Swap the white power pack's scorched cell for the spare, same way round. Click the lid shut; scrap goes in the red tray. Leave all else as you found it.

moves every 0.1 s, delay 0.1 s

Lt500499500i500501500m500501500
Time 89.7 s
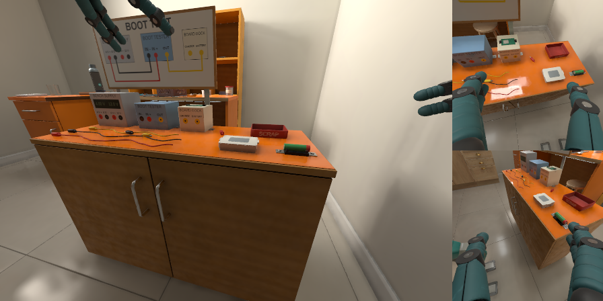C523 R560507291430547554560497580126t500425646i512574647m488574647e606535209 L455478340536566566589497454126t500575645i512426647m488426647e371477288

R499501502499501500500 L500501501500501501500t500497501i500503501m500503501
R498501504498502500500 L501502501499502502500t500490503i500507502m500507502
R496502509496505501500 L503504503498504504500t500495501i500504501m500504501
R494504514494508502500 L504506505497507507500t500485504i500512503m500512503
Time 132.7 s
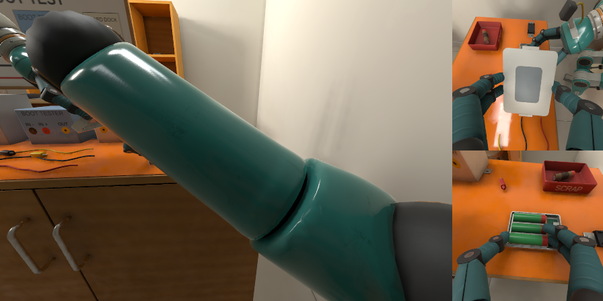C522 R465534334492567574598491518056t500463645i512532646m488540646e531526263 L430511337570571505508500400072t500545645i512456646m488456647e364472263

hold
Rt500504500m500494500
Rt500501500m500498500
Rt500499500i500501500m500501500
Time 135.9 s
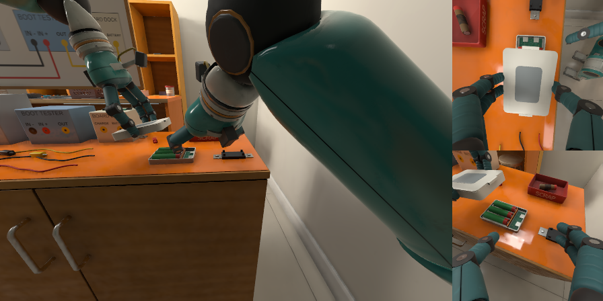C522 R492525326469559574588487547095t500444646i512555647m488555647e565534259 L454521338528596506509504401072t500545645i512456646m488456647e379448291

R509498498501497500500 L523509500501499513500
R504499499 L516506501501499509500
L510503501500499505500
L505502500500500502500
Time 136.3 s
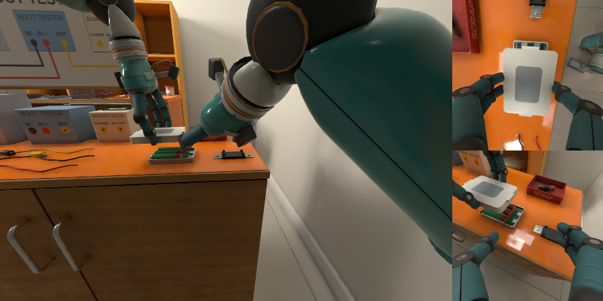C522 R494525325467559574586487549095t500443646i512556647m488556647e568534258 L461524338514599507511506401072t500545645i512456646m488456647e389441300

hold
L500500500500500500500
hold
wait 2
L502505499503500498500
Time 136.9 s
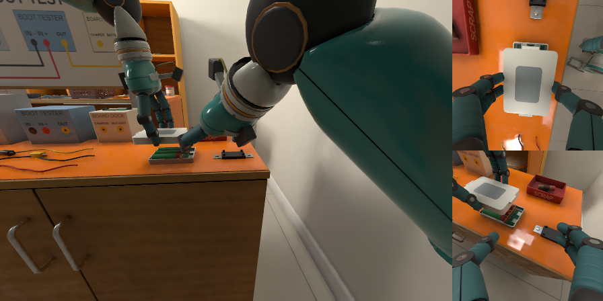C522 R494525325467559574586487549095t500443646i512556647m488556647e568535258 L461524338513599507510506401072t500545645i512456646m488456647e392440302

L504511497506500496500
L506516496508500495500
L507518496509500494500
L506515498
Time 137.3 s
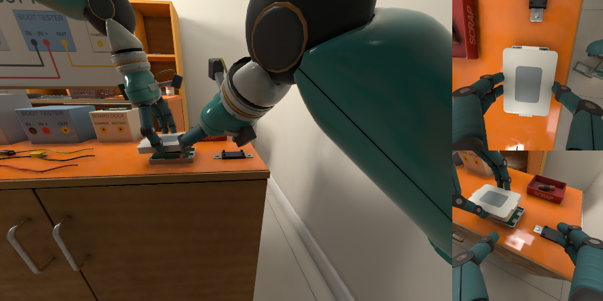C522 R494525325467559574586487549095t500443646i512556647m488556647e568535258 L464530337520596518511516402072t500545645i512456646m488456647e390442301

L504510501
L505505505
L505502507499500500500
L504502506496500502500
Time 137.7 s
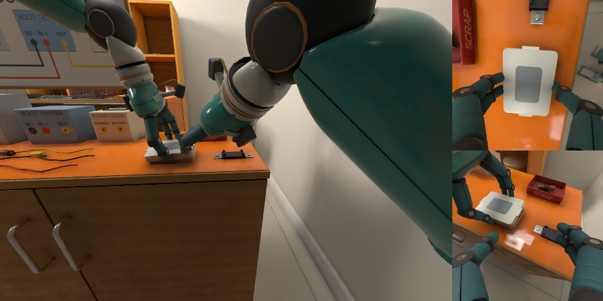C522 R494525325467559574586487549095t500443646i512556647m488556647e568535258 L466533339521596519511517402072t500545645i512456646m488456647e393441304

L503503504493500505500
L502504503492500506500
L502504502493500505500
hold
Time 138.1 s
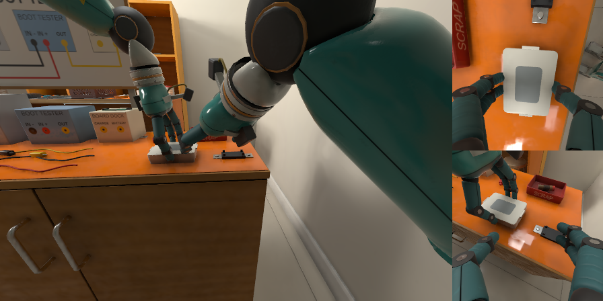C522 R494525325467559574586487549095t500443646i512556647m488556647e568535258 L467535340514599509511508401072t500545645i512456646m488456647e399439308

hold
L500500500500500500500
hold
L500501500
L500502500
L500504500
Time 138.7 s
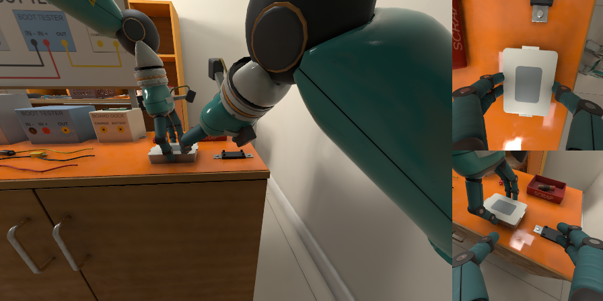C522 R494525325467559574586487549095t500443646i512556647m488556647e568535258 L467535340513599507510506401072t500545645i512456646m488456647e401439309

L500507500
L499509500
L499511500
L499511500
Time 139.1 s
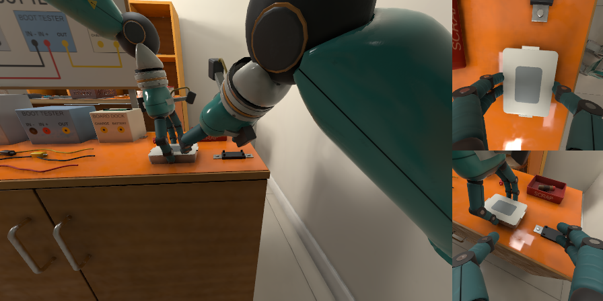C522 R494525325467559574586487549095t500443646i512556647m488556647e568535258 L467536340513599508510506401072t500545645i512456646m488456646e402439309

L499509500
L499506500e501505502
L500500500
L500495500
L500491500
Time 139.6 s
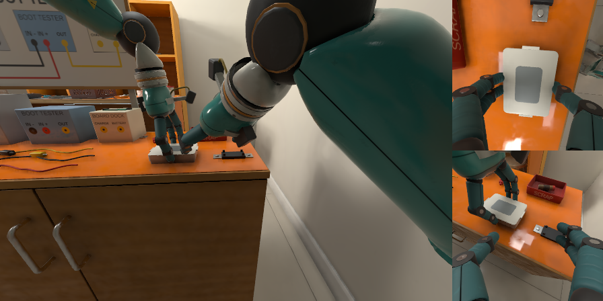C522 R494525325467559574586487549095t500443646i512556647m488556647e568535258 L467535340513599507510506401072t500546645i512457646m488456646e401439309

L500490500
L500494500
hold
L500499500
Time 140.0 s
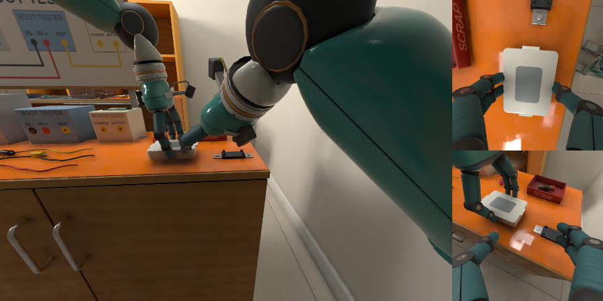C522 R494525325467559574586487549095t500443646i512556647m488556647e568534258 L467532340513599507510506401072t500546645i512457646m488456646e400439308

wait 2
R502498499 L500502500
R504495497 L500504500
R508491495 L500506500
R511487494 L500506500t500472496i500523497m500524497
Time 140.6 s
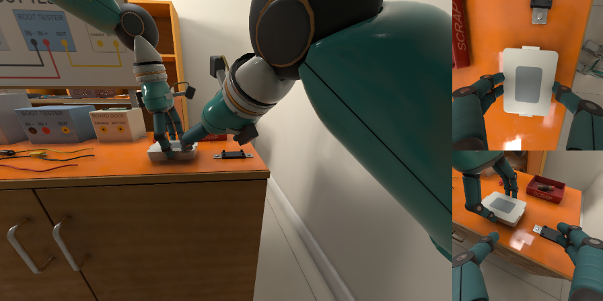C522 R495524325467559574586487549095t500443646i512556647m488556647e569534258 L467533340513599508510506401072t500546645i512457646m488456646e400439308

R514484492 L500504500t500490500i500508500m500508500
R515483490e508495505 L500500500t500501500i500499500m500499500
R514484491e507494505 L500496500t500502500i500498500m500498500
R512485493 L500492499t500503500i500497500m500497500
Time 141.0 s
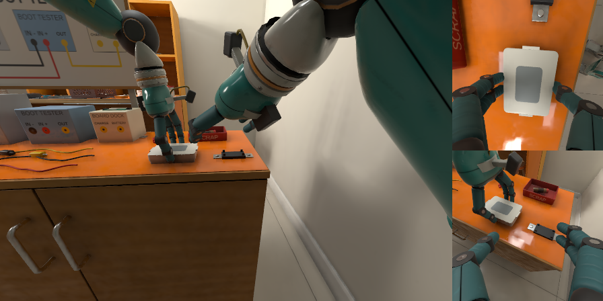C522 R501516321467559574586487549095t500443646i512556647m488556647e572533259 L467535340513599507510506401075t500548645i512455647m488455647e401439309

R509490494 L497487498500499497500t500503500i500496500m500496500
R506494496 L492483496500499495500t500509500i500490500m500490500
R502497499 L486481493501498491500
L481481490502496487500t500505500
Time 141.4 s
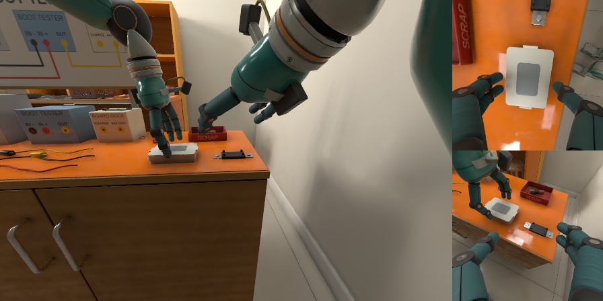C522 R505512319467559574586487549095t500443646i512556647m488556647e573532260 L465529339518598508512506401089t500554645i512448647m488448647e391441302

L477482488502495484500
L475484487502495483500
L475485486502495483500
L475485486502495482500e467537440
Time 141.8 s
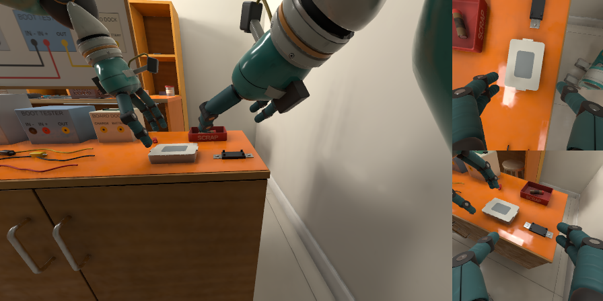C522 R505512319467559574586487549095t500443646i512556647m488556647e573532260 L456521333540591514521506402095t500557645i512445647m488444647e370457280

L474485487502494482500e475538439
L474485487502494482500e482538441
L478486488502495484500
L481489489502496486500
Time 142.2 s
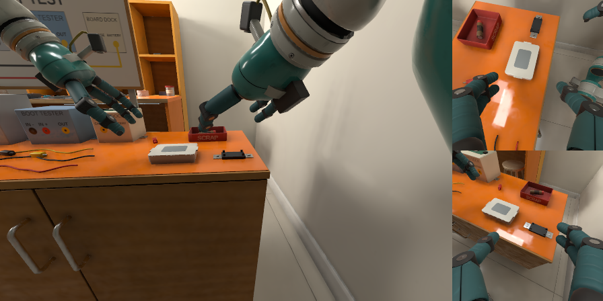C522 R505512319467559574586487549095t500443646i512556647m488556647e573532260 L445514328561576521530502405095t500557645i512445647m488444647e363472255

L486491493502497490500
L491495496501498494500
L496498498500500497500
hold
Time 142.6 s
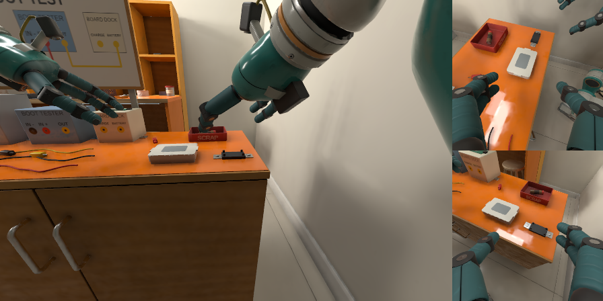C522 R505512319467559574586487549095t500443646i512556647m488556647e573532260 L440510325570567526534501406095t500557645i512445647m488444647e363479246

hold
hold
hold
hold
